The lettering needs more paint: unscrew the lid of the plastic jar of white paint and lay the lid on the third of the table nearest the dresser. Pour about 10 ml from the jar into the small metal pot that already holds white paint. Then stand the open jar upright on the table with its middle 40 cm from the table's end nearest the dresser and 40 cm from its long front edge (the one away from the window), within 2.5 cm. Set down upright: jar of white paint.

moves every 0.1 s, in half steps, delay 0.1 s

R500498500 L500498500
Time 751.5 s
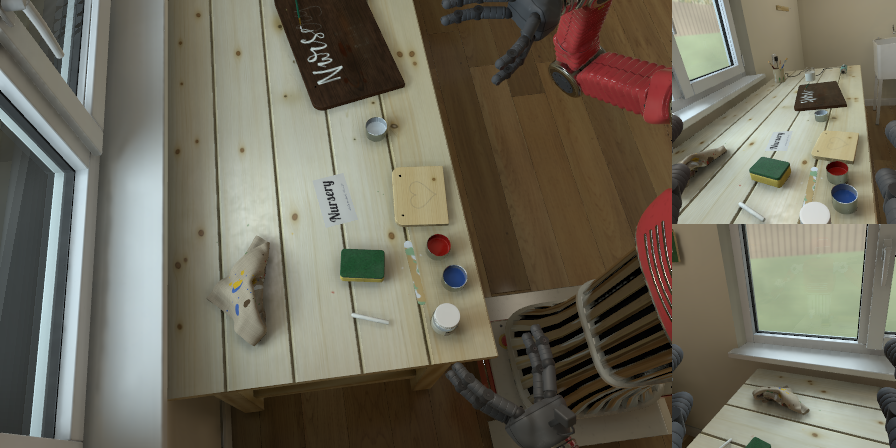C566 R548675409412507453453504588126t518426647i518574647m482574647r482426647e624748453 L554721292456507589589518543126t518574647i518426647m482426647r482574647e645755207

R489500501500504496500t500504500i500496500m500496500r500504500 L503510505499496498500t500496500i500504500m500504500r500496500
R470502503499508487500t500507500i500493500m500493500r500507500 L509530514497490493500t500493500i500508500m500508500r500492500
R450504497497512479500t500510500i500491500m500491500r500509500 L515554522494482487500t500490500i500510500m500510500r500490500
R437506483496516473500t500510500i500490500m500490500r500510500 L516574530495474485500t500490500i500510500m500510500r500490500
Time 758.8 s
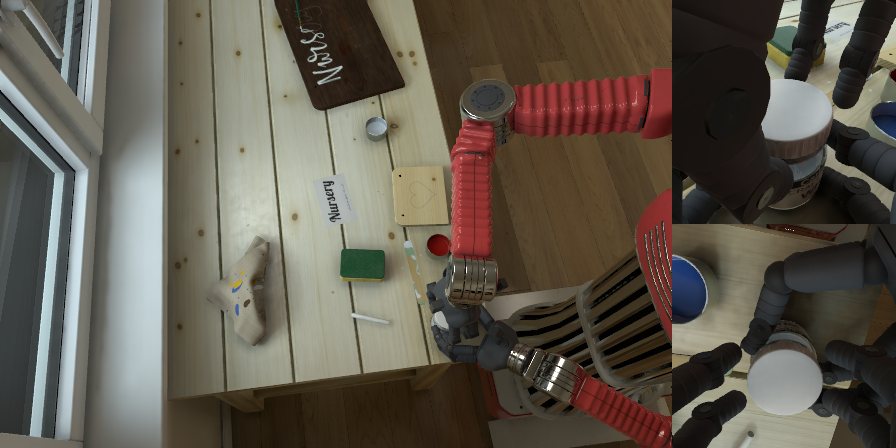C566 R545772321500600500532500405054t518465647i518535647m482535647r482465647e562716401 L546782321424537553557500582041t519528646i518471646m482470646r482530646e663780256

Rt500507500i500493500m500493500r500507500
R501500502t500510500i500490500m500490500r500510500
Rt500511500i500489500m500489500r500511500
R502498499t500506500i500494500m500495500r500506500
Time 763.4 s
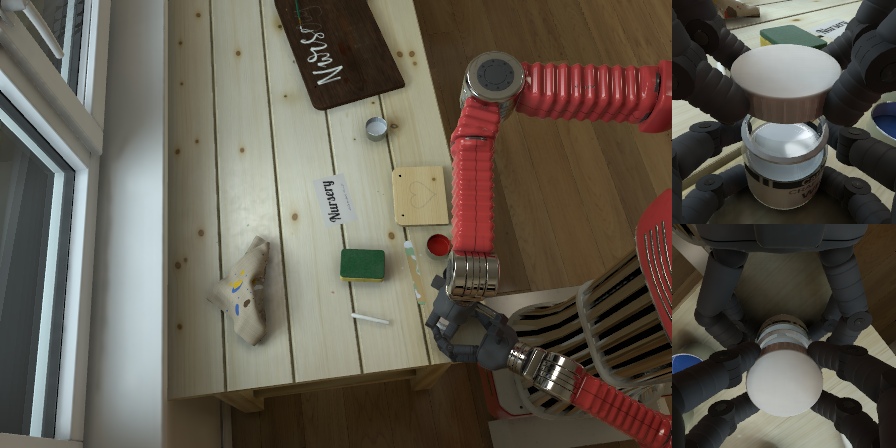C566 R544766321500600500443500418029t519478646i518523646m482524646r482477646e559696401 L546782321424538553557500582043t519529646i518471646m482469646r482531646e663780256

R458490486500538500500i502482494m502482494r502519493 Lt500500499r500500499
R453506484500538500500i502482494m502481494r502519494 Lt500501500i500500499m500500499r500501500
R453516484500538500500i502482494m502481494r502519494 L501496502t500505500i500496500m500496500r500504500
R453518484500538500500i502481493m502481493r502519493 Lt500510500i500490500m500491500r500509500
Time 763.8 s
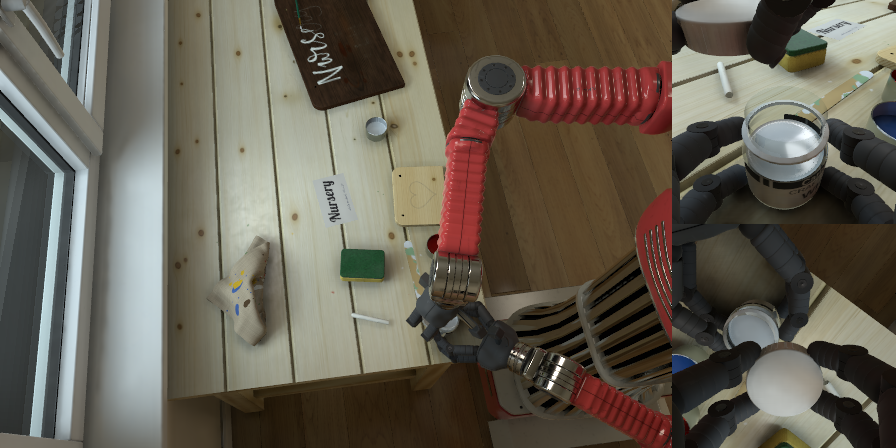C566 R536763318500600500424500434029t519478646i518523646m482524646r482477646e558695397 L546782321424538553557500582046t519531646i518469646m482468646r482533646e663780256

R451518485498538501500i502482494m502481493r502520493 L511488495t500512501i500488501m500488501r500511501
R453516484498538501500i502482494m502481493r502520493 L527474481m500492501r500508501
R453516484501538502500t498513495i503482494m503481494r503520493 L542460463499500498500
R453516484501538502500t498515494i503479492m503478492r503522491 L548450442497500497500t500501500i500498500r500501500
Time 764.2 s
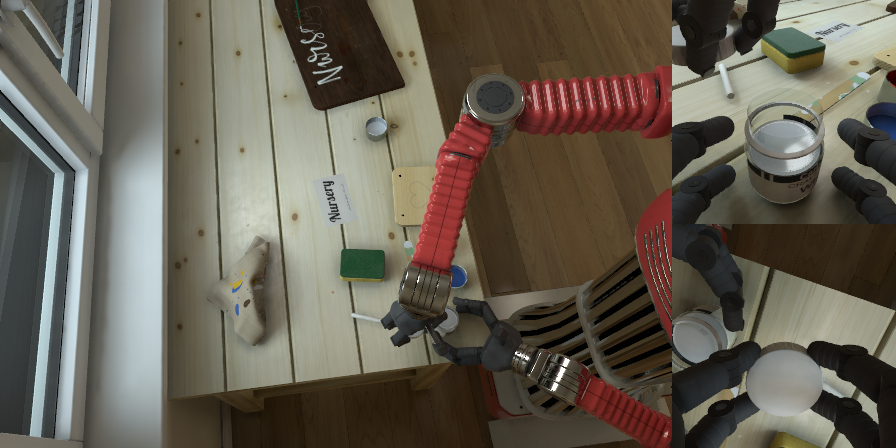C566 R525767315501600500409501458029t519478646i518523646m482524646r482477646e558698390 L548780319424538553557500582069t519543647i518458646m482457647r482543647e665780255

R452522482498538501500t498517493i503476491m503475491r503525490 L541446422495500494500
R450534483498536501500t498519492i503473489m503473489r502528488 L524450409492500488500e494482426
R457546487501530502500i503473489m503472488r503528488 L512452402489502485500e478476420
R469556490501520502500i503473489m503472488r503528488 L507454400489502485500e471470414
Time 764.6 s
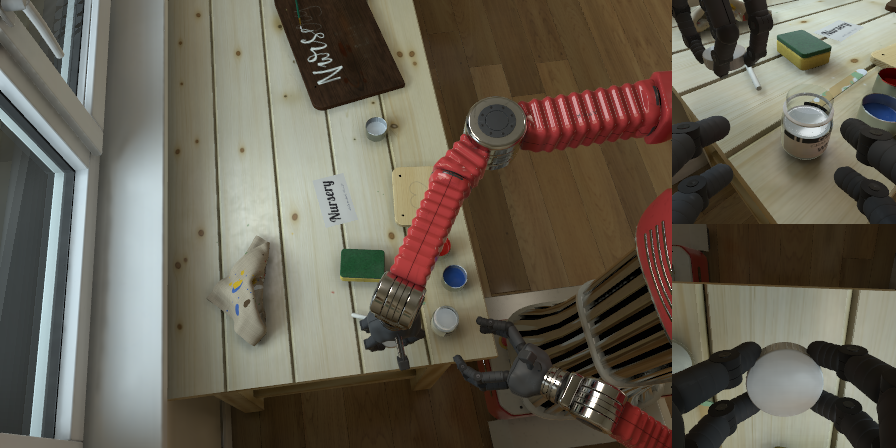C566 R515773311501600499401501485028t519479646i518523646m482524646r482477646e559702380 L556770304426543551557500582072t519544647i518457646m482457647r482544647e668777242

R484552494499510503500i503473489m503472489r503528489 L506460413491500486500
R493546499i503473489m503472489r503528489 L510468436493500490500
R498528501501502502500i503473489m503472489r503528489 L509478463496500495500
R500512500i503473489m503472489r503528489 L506488484
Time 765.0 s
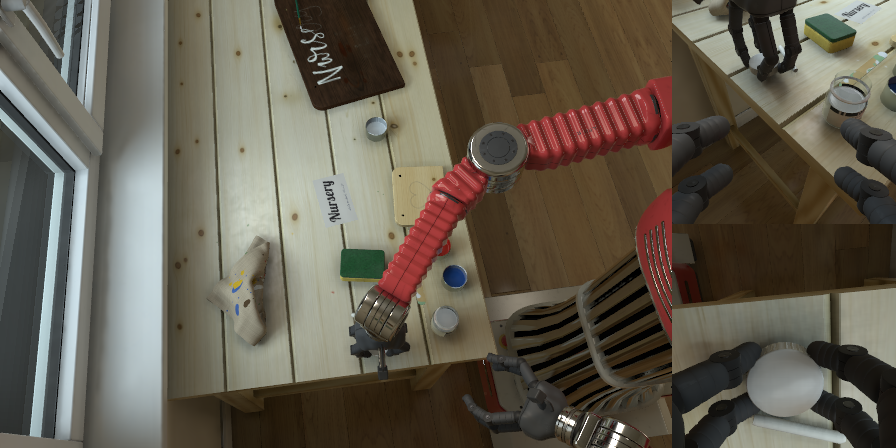C566 R510784310500600500400500495028t519479646i518523646m482524646r482477646e561708373 L558763286431553548557500582072t519544647i518457646m482456647r482544647e664771226

R502500499i503473489m503472488r503528488
Ri503473489m503472488r503527488
Ri503473489m503472489r503527489
Rt499510497i501486496m501485496r501515496
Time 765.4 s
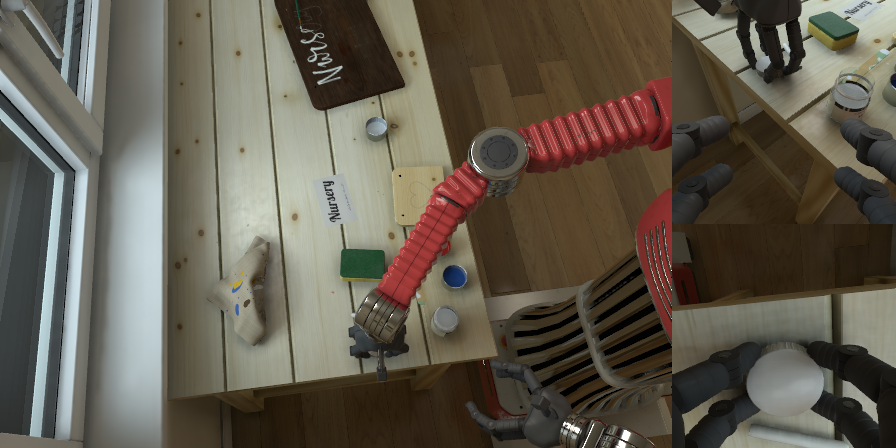C566 R510786310500600500400500495028t519479646i518523646m482524646r482477646e561709372 L559762284431554548557500582072t519544647i518457646m482456647r482544647e664770225

Rt500501500i500499500m500499500r500501500
R502496499t500499500i500501500m500501500r500499500
R502496499
R502482499498500501500t500499500i500500499m500501500
R503456501i500500499r500500499
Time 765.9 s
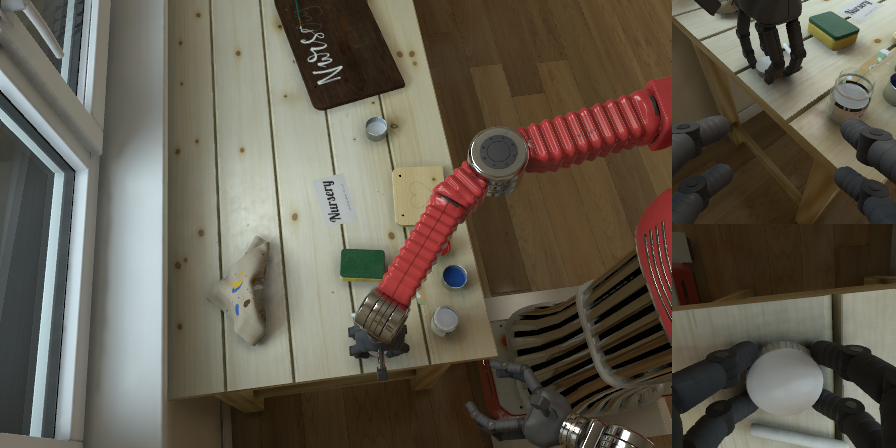C566 R510786310500600500400500495033t519476646i518525646m482526646r482475646e561709372 L559762284431554548557500582072t519544647i518457646m482456647r482544647e664770225

R510430507492502502500t500495500i500504500m500504500r500496500
R519408513483506501500t499490500i500509501m500509500r500491500
R529412520477508502500t499487500i500513501m500512500r500487501
R538428524470510503500t499488500i500512500m500512500r500488500
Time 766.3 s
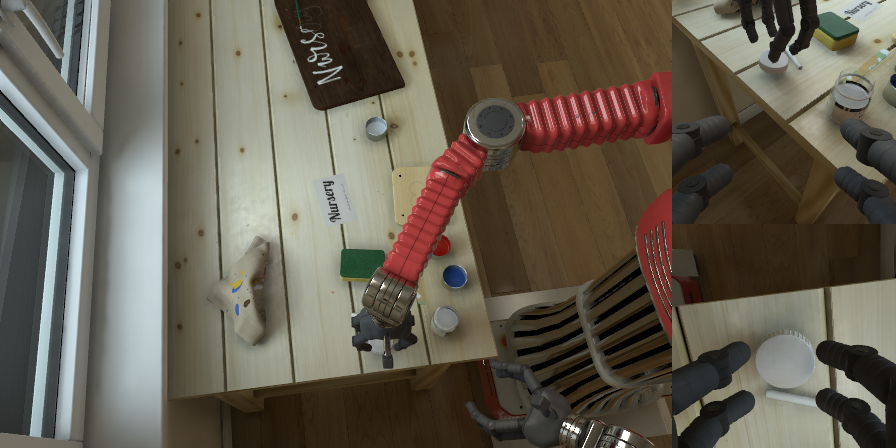C566 R512773311499600494400499497042t519471646i518529646m482530647r482471646e559703382 L559762284431554548557500582072t519544647i518457646m482456647r482544647e664770225

R546452527466512503500t500489500i500511500m500511500r500489500
R552476531464512503500m500507500
R555490532462512504500
R554494530464512503500m500501500
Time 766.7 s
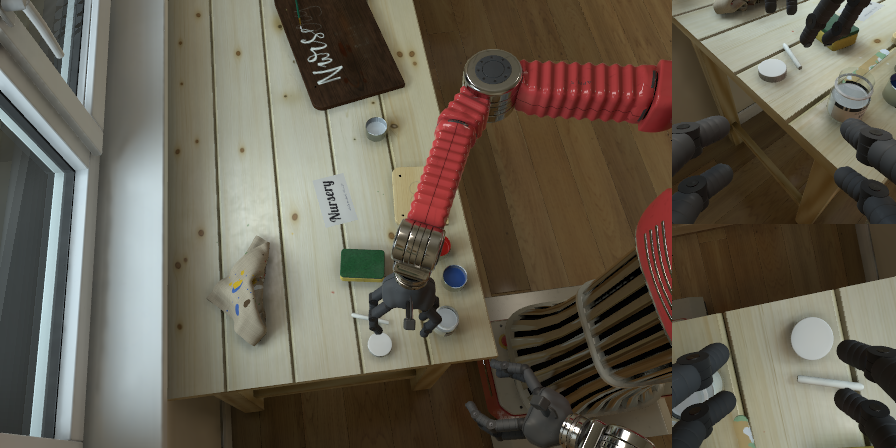C566 R522762316493594468400495507071t519457647i518543647m482543647r482457647e560702406 L559762284431554548557500582072t519544647i518457646m482456647r482544647e664770225

R554496530464512503500
R554496530464512503500
R555496532464510503500
R554496530464510503500e561524589
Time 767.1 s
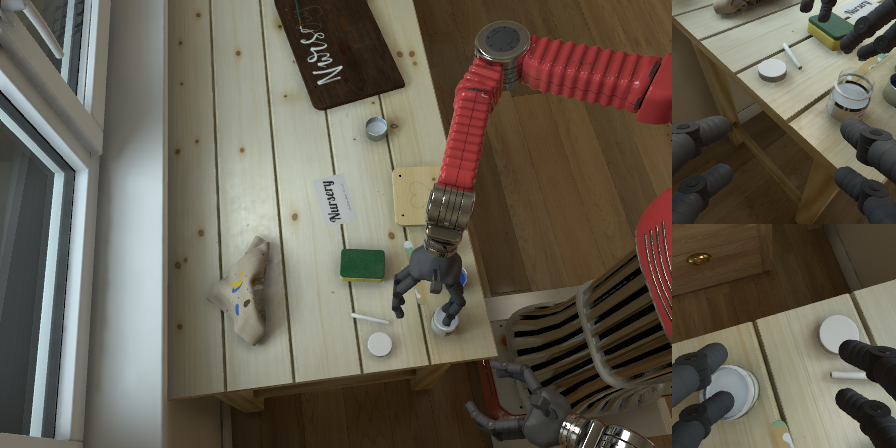C566 R533761322486583446402496518072t519456646i518544647m482544647r482456647e569708429 L559762284431554548557500582072t519544647i518457646m482456647r482544647e664770225

R554498530462512504500
R551498529464512503500
R547496525469510504500
R534496517477506502500
